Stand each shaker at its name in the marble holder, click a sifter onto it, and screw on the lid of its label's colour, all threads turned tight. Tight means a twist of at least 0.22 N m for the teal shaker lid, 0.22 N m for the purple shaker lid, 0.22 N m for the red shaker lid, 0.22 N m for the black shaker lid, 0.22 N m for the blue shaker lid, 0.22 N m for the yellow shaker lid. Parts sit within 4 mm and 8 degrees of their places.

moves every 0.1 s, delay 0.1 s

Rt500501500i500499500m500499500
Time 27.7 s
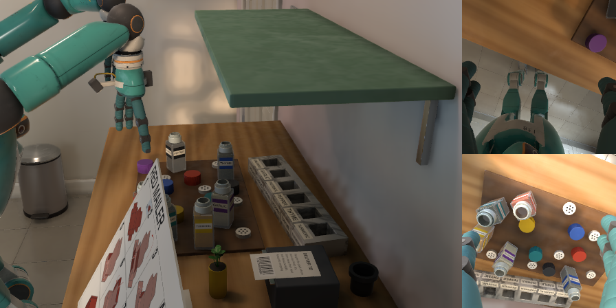C523 R455600507501600500453501588126t500425646i512574647m488574647e406568456 L427601603500600500546500411126t500575645i512426647m488426647e375551657

Rt500509500i500491500m500491500 L493500505
Rt500512500i500488500m500488500 L483500514
Rt500511500i500489500m500489500 L472500523
Rt500508499i500490499m500490499 L464500529
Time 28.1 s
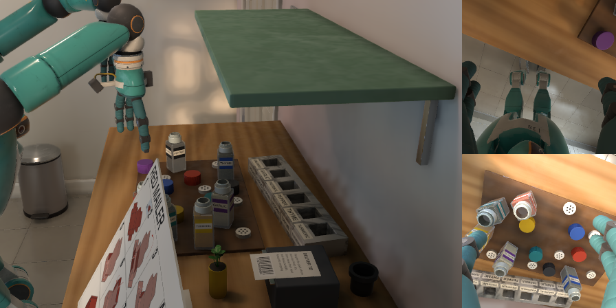C523 R455600507501600500453501588111t500435646i512563647m488563647e406568456 L422601607500600500546500411126t500575645i512426647m488426647e373551661

Rt500506500i500489500m500489500 L459500533
Rt500506500i500489500m500489500 L458500534
Rt500506500i500488500m500488500 L458500533e462500535
Rt500507500i500489500m500489500 L459500533e459500532
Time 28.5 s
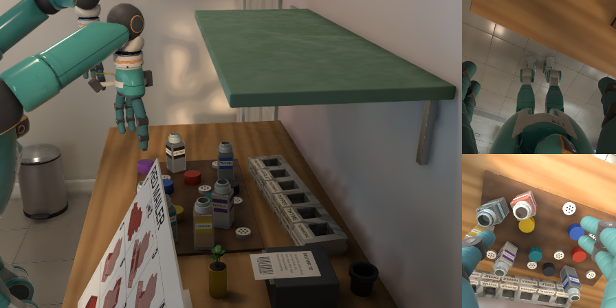C523 R455600507501600500453501588090t500443646i512551647m488551647e406568456 L404601621501600500546500411126t500575645i512426647m488426647e359550678

Rt500508500i500489500m500489500 L458500533e456502530
Rt500509500i500489500m500489500 L458500533e454505528
Rt500509500i500495500m500495500 L458500533e452507525
Rt500509500i500495500m500495500 L460500533e450508521
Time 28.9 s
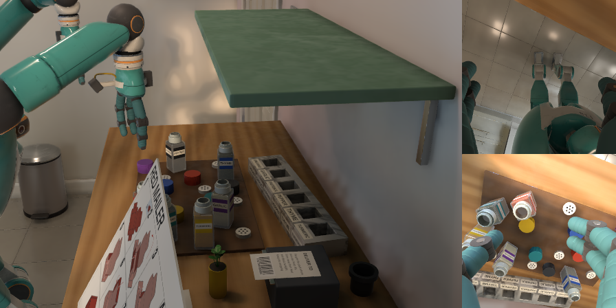C523 R455600507501600500453501588068t500453646i512537647m488537647e406568456 L385601636501600500546500411126t500575645i512426647m488426647e340552691

Rt500508500 L465501528e456508515
Rt500500499i500498500m500498500 L473500521e464506510
Rt500509499i500491499m500491499 L484499512
Rt500504500i500499500m500499500 L494500505
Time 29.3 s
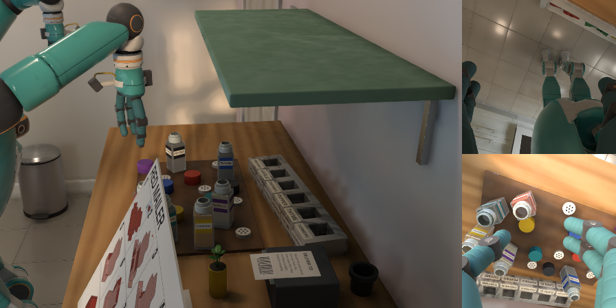C523 R455600507501600500453501588058t500460645i512534647m488534647e406568456 L372601647501600500546500411126t500575645i512426647m488426647e320555698

Rt500509499i500495499m500495499
Rt500500501i500504500m500504500
Rt500499500
hold
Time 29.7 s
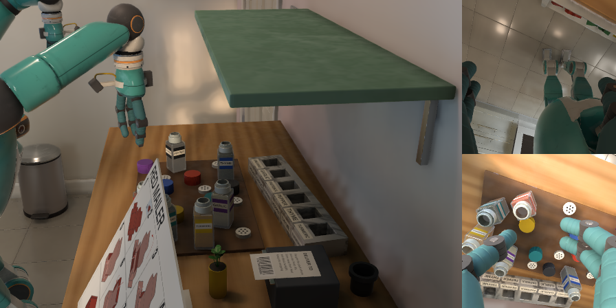C523 R455600507501600500453501588049t500466645i512532646m488532646e406568456 L371601647500600500546500411126t500575645i512426647m488426647e318555699

hold
R500501500500499500500
hold
R500501499500499500500
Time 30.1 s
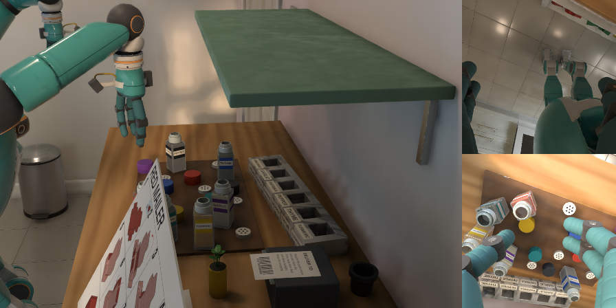C523 R455601507501600500452501588053t500465645i512534646m488534646e406568456 L371601647500600500546500411126t500575645i512426647m488426647e318555699

R499501499501498500500
R499502500501497500500
R500503500500497500500
R500503500500497500500e501504499
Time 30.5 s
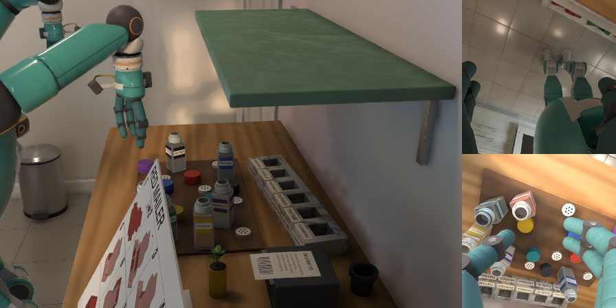C523 R455601507501600501449500586053t500464645i512534646m488534646e405568456 L371601647500600500546500411126t500575645i512426647m488426647e318555699

R499503500501496500500e501507498
R499503500501496500500e500506498
R499504500501496500500e500504498
R500505501501495500500e500505498
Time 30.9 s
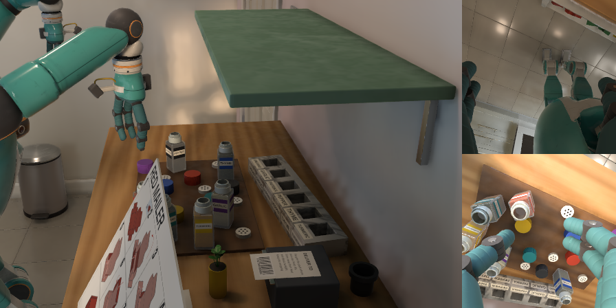C523 R454603507501600501445499583053t500464645i512534646m488534646e405570455 L371601647500600500546500411126t500575645i512426647m488426647e318555699

R500505502502494499500e500505498
R499506502501494500500e501507498
R499505503502494500500e501507498
R500507503502493500500e502507499
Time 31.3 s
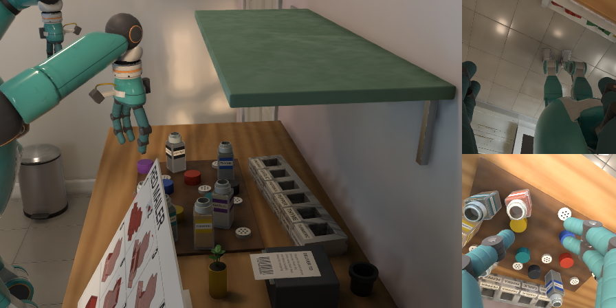C523 R454605508501600503438498578053t500464645i512534646m488534646e406573454 L371601647500600500546500411126t500575645i512426647m488426647e318555699

R500508504502492500500e502507499
R500508506502492500500e503507500
R500508507502492500500e504508500
R500508507502491500500e505508501
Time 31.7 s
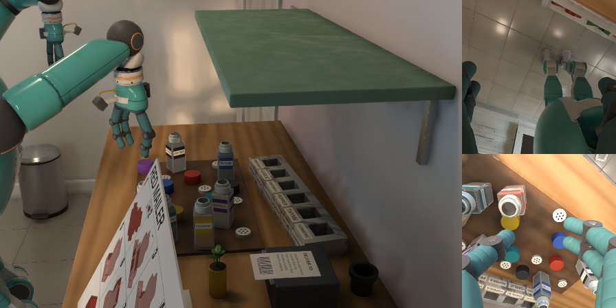C523 R454608510500600506429496570053t500464645i512534646m488534646e407576454 L371601647500600500546500411126t500575645i512426647m488426647e318555699

R500507509503490500500e505508501
R499509510503490501500e507511502
R499508512503490501500e508510503
R499508513502489500500e508507504
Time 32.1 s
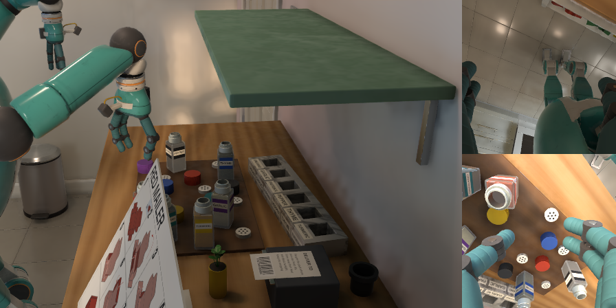C523 R454612514498599510420493559053t500464645i512534646m488534646e409580455 L371601647500600500546500411126t500575645i512426647m488426647e318555699

R499507514502488500500e508507504
R499507515503488500500e509508505
R499507516503488500500e510508506
R499506517502487500500e511507507
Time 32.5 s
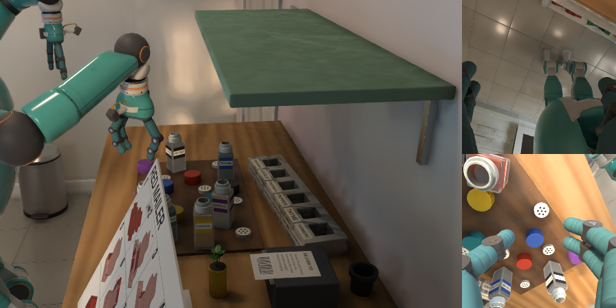C523 R453615521496599513410491543053t500464645i512534646m488534646e413583457 L371601647500600500546500411126t500575645i512426647m488426647e318555699

R498505518502487499500e512505509
R497505519502487499500e511505508
R497504520502486499500e512502510
R497503519501486499500e512502510
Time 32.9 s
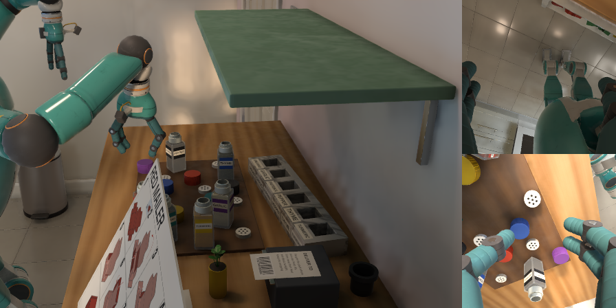C523 R452617529494599515403491524053t500464645i512534646m488534646e418585460 L371600647500600500546500411126t500575645i512426647m488426647e318555699

R496502519501486499500e512501511
R495502519501486499500e511498511
R495501519500487499500e512497511
R495499518500487499500e511494511
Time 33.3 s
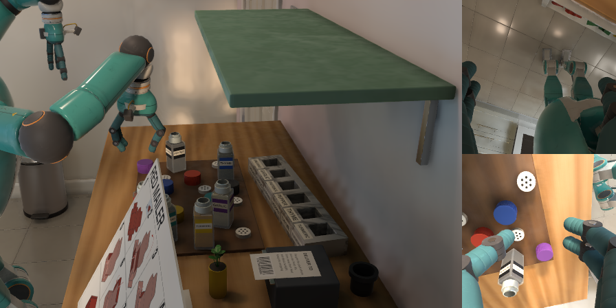C523 R450618537493599514400492503053t500464645i512534646m488534646e423585465 L371601647500600500546500411126t500575645i512426647m488426647e318555699

R495500517500487499500e510494511
R495499516500487498500e509493511
R495499515499487498500e508492510
R495498513499488498500e507490510
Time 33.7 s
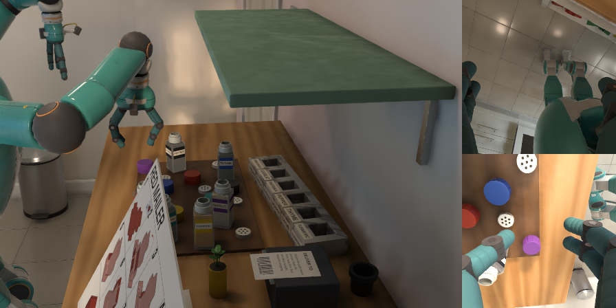C523 R448618544492599512402494483053t500464645i512534646m488534646e427583470 L371601647500600500546500411126t500575645i512426647m488426647e318555699

R494498512499489498500e506490509
R494498511499489498500e506492509
R495497510499490498500e506491509
R496497509498491498500e504490509 Le500500499
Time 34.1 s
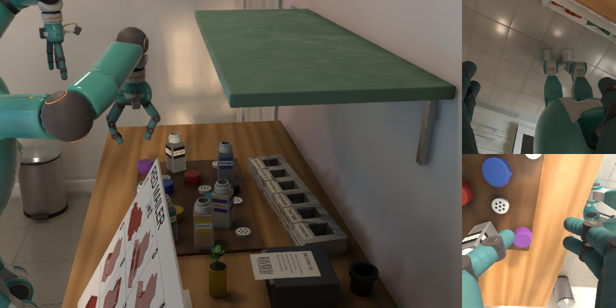C523 R446617549494599509406497467053t500464645i512534646m488534646e430579475 L371601647500600500546500411126t500575645i512426647m488426647e318555699

R496497508498491498500e504491509
R495497507498491498500e502490507
R496496506499492498500e501489506 Le502503501
R496498505498493498500e501490506
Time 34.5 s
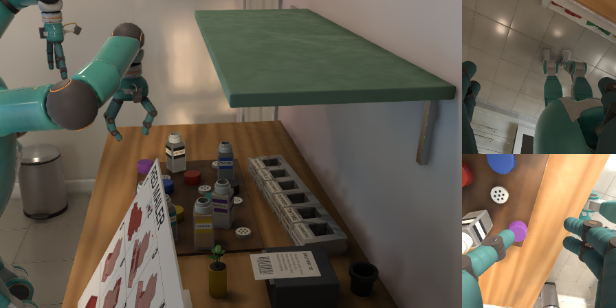C523 R444616553496600505411499455053t500464645i512534646m488534646e432575479 L371600647500600500546500411126t500575645i512426647m488426647e318554699

R497499504498494498500e502493507
R497497504499495498500e501494504
R498498503499495499500e500492504
R498498502498496499500
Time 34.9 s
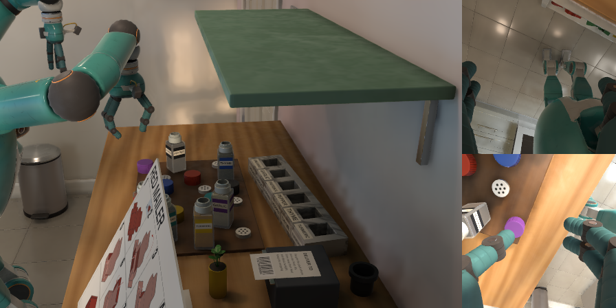C523 R443615555498600502415500447053t500464645i512534646m488534646e433571481 L371600647500600500546500411126t500575645i512426647m488426647e318555699

R498498501499497499500
R499499501499498499500e499495501
R499499501499498499500
hold
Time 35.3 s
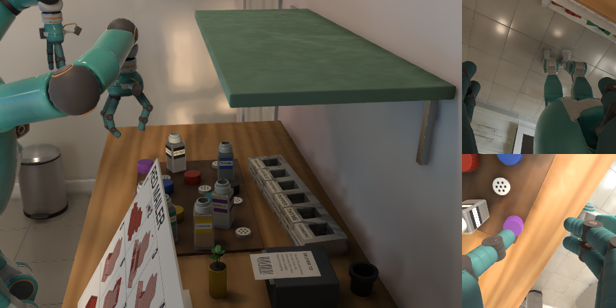C523 R442615555500600500418500443053t500464645i512534646m488534646e433569482 L371601647500600500546500411126t500575645i512426647m488426647e318555699

hold
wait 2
B499497501
B498493502
B496489504
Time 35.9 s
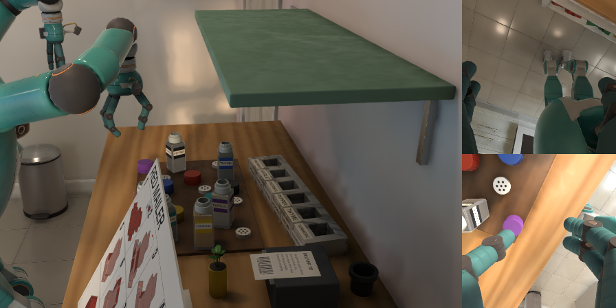C523 R442614555500600500418500442053t500464645i512534646m488534646e433568482 L371601647500600500546500411126t500575645i512426647m488426647e318556699

B494485505
B493480506
B492477507
B491474508
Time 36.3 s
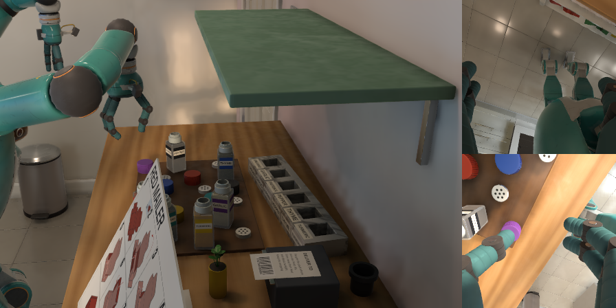C523 R443614551500600500419500441053t500464645i512534646m488534646e435568477 L371601642500600500548500412126t500575645i512426647m488426647e317556692

B491471509
B490468510
B489466511
B488465511
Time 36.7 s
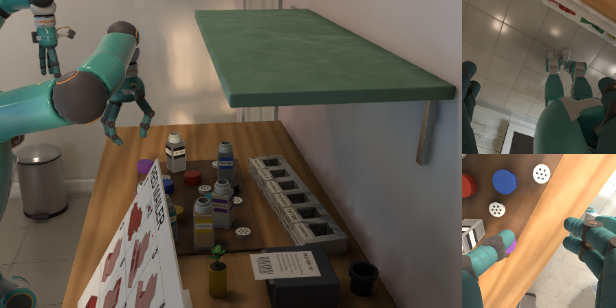C523 R446614541500600500421500439053t500464645i512534646m488534646e440568468 L371601629500600500550500413126t500575645i512426647m488426647e316556679

B487463511
B487462512
B487462512
B487462512
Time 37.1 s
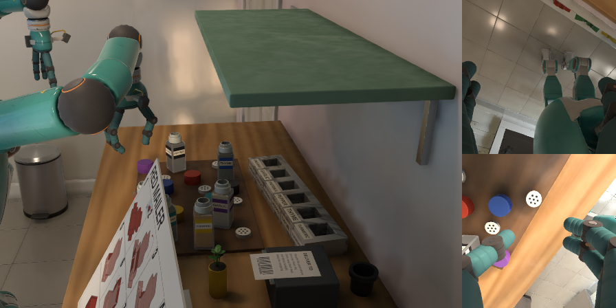C523 R449614530500600500423500437053t500464645i512534646m488534646e446568455 L372601616500600500553500415126t500575645i512426647m488426647e315556662

B488463512
B489465511
B489466511
B489468510
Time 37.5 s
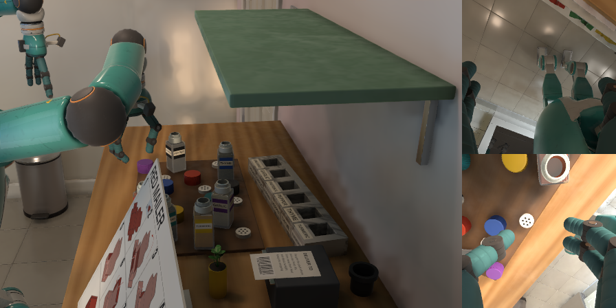C523 R454614516500600500425500434053t500464645i512534646m488534646e453568443 L373601599500600500556500417126t500575645i512426647m488426647e315556644

B490470509
B491474508
B492477508
B493480507
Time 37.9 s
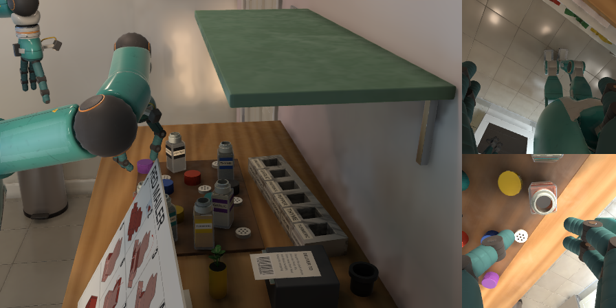C523 R458614505500600500427500432053t500464645i512534646m488534646e459568433 L375600586500600500558500419126t500575645i512426647m488426647e315556631

B494484505
B496488503
B498492502
hold
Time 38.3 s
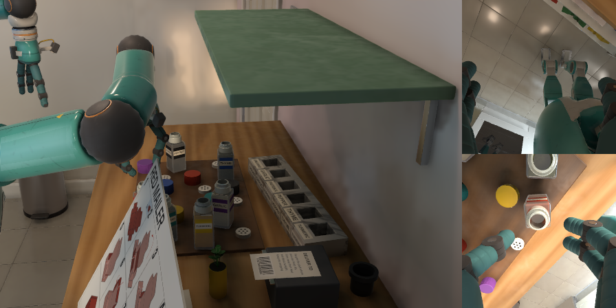C523 R460614500500600500428500430053t500464645i512534646m488534646e462568427 L375600580500600500560500420126t500575645i512426647m488426647e315556623

hold
hold
hold
hold
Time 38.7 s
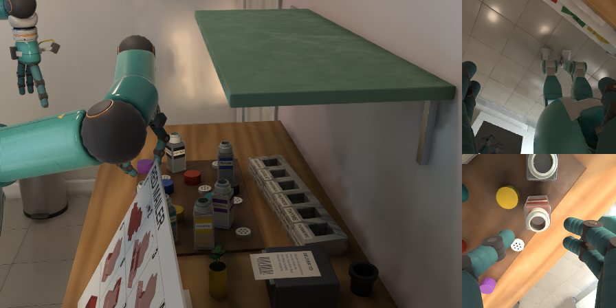C523 R460614500500600500428500430053t500464645i512534646m488534646e463568427 L376601579500600500560500420126t500575645i512426647m488426647e315556622

R500509500
R500519502
R500528502
R500533501
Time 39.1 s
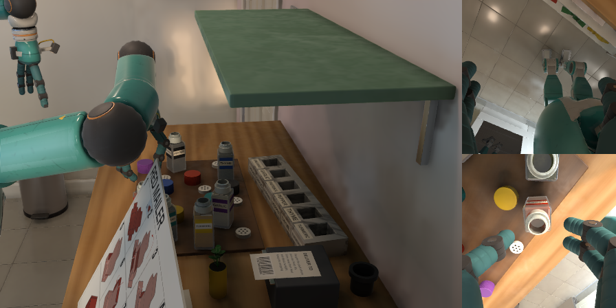C523 R460618500500600500428500430053t500464645i512534646m488534646e463570427 L376601579500600500560500420126t500575645i512426647m488426647e315556622

R500534500
R500532500
R500526500
R500519500
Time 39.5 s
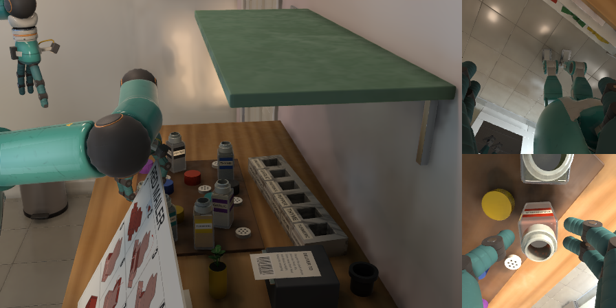C523 R460633500500600500428500430053t500464645i512534646m488534646e464574426 L376601579500600500560500420126t500575645i512426647m488426647e315556622

R500510500
hold
hold
hold
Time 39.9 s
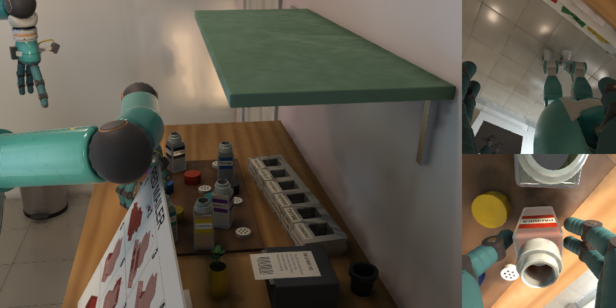C523 R460638500500600500429500430053t500464645i512534646m488534646e465576426 L376601579500600500560500420126t500575645i512426647m488426647e315556622

Rt500505500i500495500m500495500
hold
Rt500505500i500495500m500495500
Rt500505500i500495500m500495500
Rt500505500i500495500m500495500
Rt500505500i500495500m500495500
Rt500506499i500496499m500496499
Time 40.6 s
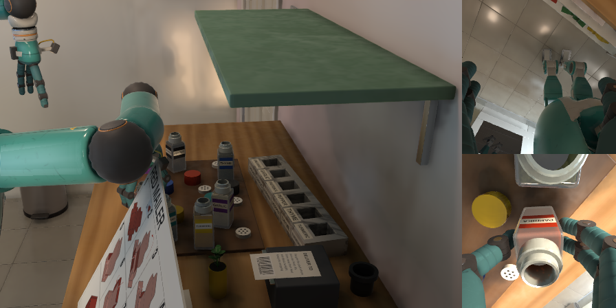C523 R460638500500600500428500430039t500471646i512528647m488527647e465576426 L376601579500600500560500420126t500575645i512426647m488426647e315556622

Rt500519494i500486496m500486496
Rt500530487i500477492m500477492
Rt500533485i500474491m500474491
R500493500t500533484i500473490m500473490
R501481501t500532485
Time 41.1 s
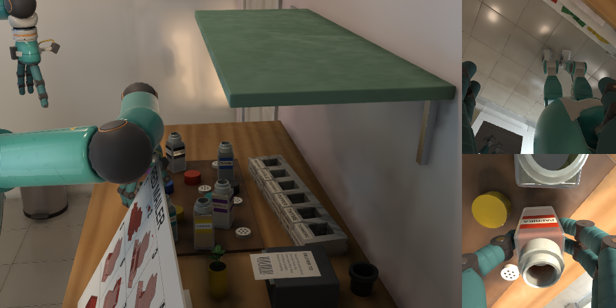C523 R460638500500600500428500430036t500474645i512527646m488527646e465576426 L376601579500600500560500420126t500575645i512426647m488426647e315556622

R505472504498502498500
R510471510495506494500e504489520
R518475517492510490500
R528481523490513487500
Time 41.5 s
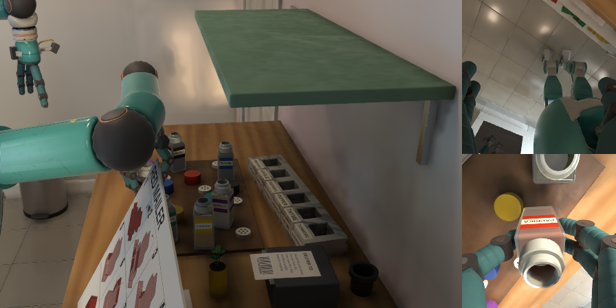C523 R464626503506600495424501435036t500474645i512527646m488527646e465573430 L376601579500600500560500420126t500575645i512426647m488426647e315556622

R532490522490513489500
R532498517492512492500e505498535
R524502510495509495500e502497521
R511501504498504497500e500497510
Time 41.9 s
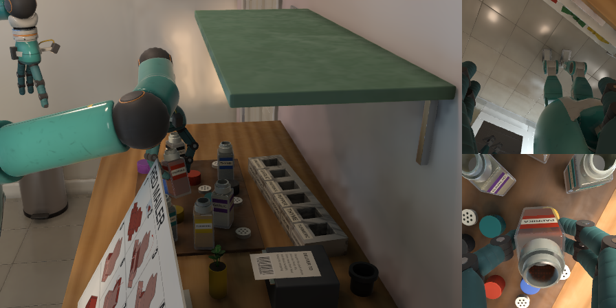C523 R477623511517596479414504450036t500474645i512527646m488527646e469571448 L376601579500600500560500420126t500575645i512426647m488426647e316556622

hold
R500499499
hold
R502501504500502501500
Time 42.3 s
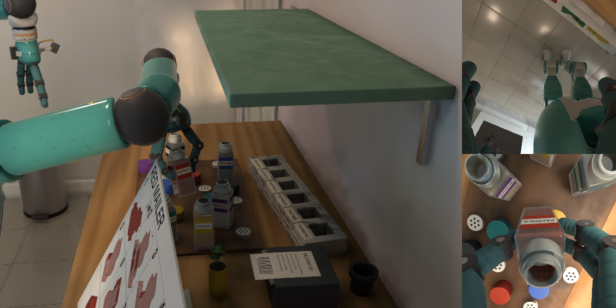C523 R479623511518596478413505451036t500474645i512527646m488527646e469571450 L376601579500600500560500420126t500575645i512426647m488426647e315556622

R506501510499507502500e499493513
R511502511499510502500e499494515
R516503507500509502500e500499510
R514505502500506502500
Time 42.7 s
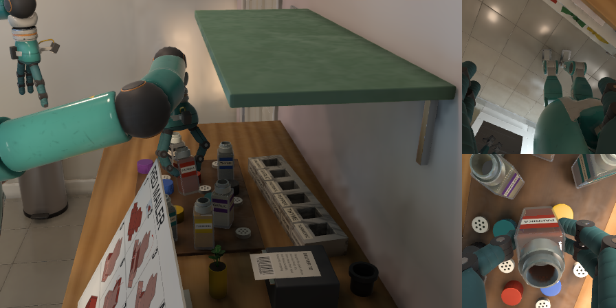C523 R482624515513596476408503460036t500474645i512527646m488527646e469569454 L376601579500600500560500420126t500575645i512426647m488426647e315555622

hold
hold
hold
hold
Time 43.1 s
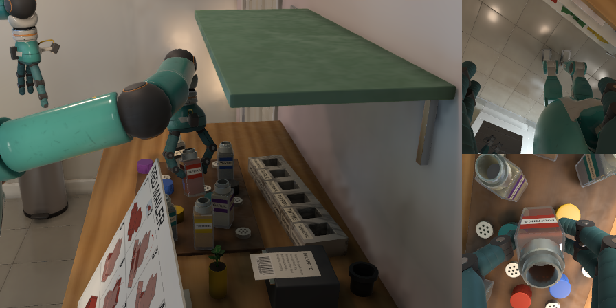C523 R485625515511596475407501464036t500474645i512527646m488527646e469570456 L376601579500600500560500420126t500575645i512426647m488426647e315556622

hold
R502500502500503503500
R503500504500505507500
R506500505501507510500
